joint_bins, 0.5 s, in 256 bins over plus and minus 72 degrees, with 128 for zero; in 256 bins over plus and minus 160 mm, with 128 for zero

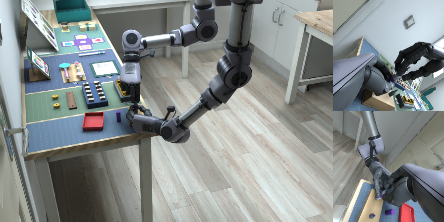R joints -14 3 101 -141 81 97, 295 -83 119, -1 -1 -100, 19 98 -1, 13, tips 15 33 124, 22 60 125, 5 63 126, -12 41 57, -27 38 52. L joints -11 -9 56 119 -56 -57, 299 -78 75, 14 -99 0, -99 -14 0, 10, tips 15 -34 124, 21 -59 125, 5 -59 125, -12 -43 55, -28 -40 51. Torso joints 707. Base. Camera 444 1184 854, -18 -83 -53, -98 21 1

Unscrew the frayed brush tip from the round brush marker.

106 115 147 91 86 202 37 128 127 128 128 128 129 128 127 128 128 127 134 128 127 133 128 128 128 128 128 128 0 128 128 128 128 128 128 128 128 128 128 128 128 128 128 128 128 128 128 128
